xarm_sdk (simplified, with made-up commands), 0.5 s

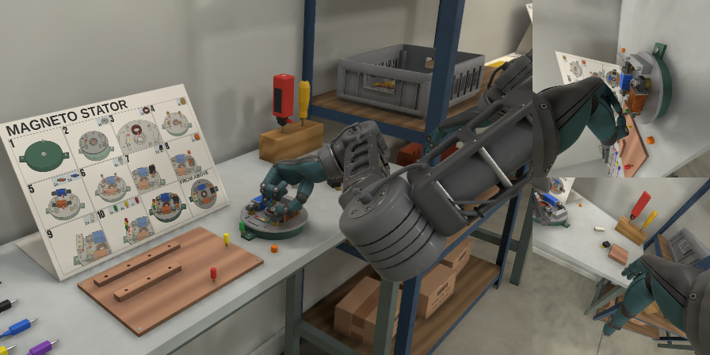R 384 -29 109, 0 0 -100, 100 1 0, 96, tips 15 -12 123, 21 106 124, 4 106 125, -13 107 122. L 531 349 58, -1 75 -66, -100 -6 -5, 1, tips 17 -34 106, 19 -56 108, 7 -44 71, -10 -40 64. Base. Camera -146 916 529, 70 -58 -41, -63 -77 1
right.set_servo_cartesian([384.1, -29.1, 108.6, -179.8, 0.0, 90.5])
right.set_gripper_position(850)
right.move_thumb(15.0, -12.0, 123.1)
right.move_index(21.1, 105.7, 124.2)
right.move_middle(4.0, 106.3, 125.3)
right.move_ring(-12.5, 106.7, 121.6)
left.set_servo_cartesian([531.4, 348.6, 58.2, -175.4, 48.8, -83.0])
left.set_gripper_position(7)
left.move_thumb(17.3, -34.2, 106.0)
left.move_index(18.6, -56.4, 107.5)
left.move_middle(6.7, -43.8, 71.4)
left.move_ring(-10.1, -40.4, 63.5)
base.move(0.0, 0.0, 0.0)

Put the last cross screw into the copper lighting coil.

right.set_servo_cartesian([384.1, -29.1, 108.5, -179.8, 0.0, 90.5])
left.set_servo_cartesian([531.5, 349.1, 55.4, -174.9, 49.1, -82.7])
left.set_gripper_position(0)
left.move_thumb(17.4, -34.3, 105.4)
left.move_index(18.4, -55.6, 107.1)
left.move_middle(6.6, -43.8, 71.8)
left.move_ring(-10.1, -40.4, 63.4)
